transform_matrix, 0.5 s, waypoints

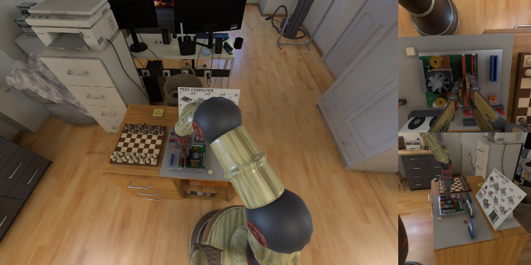R 444 368 73, 0 0 -100, -12 99 0, 6. Camera 44 208 965, 54 10 -83, 18 -98 0
matrix: -0.992 -0.125 0.000 0.444 -0.125 0.992 0.003 0.368 0.000 0.003 -1.000 0.073; gripper: 0.006

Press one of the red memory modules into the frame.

matrix: -0.992 -0.125 0.000 0.442 -0.125 0.992 0.001 0.367 0.000 0.001 -1.000 0.058; gripper: 0.000
